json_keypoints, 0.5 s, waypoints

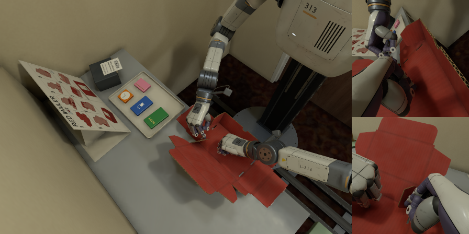R 478 -97 866, 18 49 -85, 97 7 25, 0, tips 21 44 81, 17 47 124, 6 43 74, -10 40 66, -22 39 60. L 454 0 836, 25 -13 -96, -5 99 -14, 0, tips 21 -44 81, 17 -48 124, 6 -43 75, -10 -40 67, -22 -39 60. Base. Camera 760 143 1725, -27 -39 -88, -74 67 -8
{"right": {"points": [455.5, -156.4, 967.8, 468.0, -97.9, 863.2, 487.3, -96.6, 868.2], "thumb": [20.9, 43.7, 80.5], "index": [17.3, 47.3, 124.4], "middle": [6.0, 43.4, 74.4], "ring": [-10.4, 40.0, 65.8], "little": [-22.4, 39.0, 59.8]}, "left": {"points": [423.1, 14.8, 951.1, 453.1, 9.5, 834.6, 454.1, -10.3, 837.5], "thumb": [21.3, -43.7, 80.6], "index": [17.2, -47.7, 124.4], "middle": [5.8, -43.3, 74.6], "ring": [-10.3, -39.8, 66.6], "little": [-22.5, -38.6, 59.8]}, "base": [0.0, 0.0, 0.000]}

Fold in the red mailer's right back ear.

{"right": {"points": [446.9, -119.4, 949.4, 487.2, -73.7, 845.5, 505.4, -75.6, 853.7], "thumb": [20.8, 43.9, 80.6], "index": [17.6, 48.2, 125.0], "middle": [5.7, 43.2, 74.3], "ring": [-10.4, 40.0, 65.7], "little": [-22.0, 38.6, 60.6]}, "left": {"points": [423.5, 13.9, 938.6, 452.8, 8.9, 821.9, 453.7, -10.9, 824.8], "thumb": [21.3, -43.9, 80.7], "index": [15.3, -63.3, 127.3], "ring": [-10.3, -39.8, 66.5], "little": [-22.5, -38.6, 59.7]}, "base": [0.0, 0.6, 0.000]}
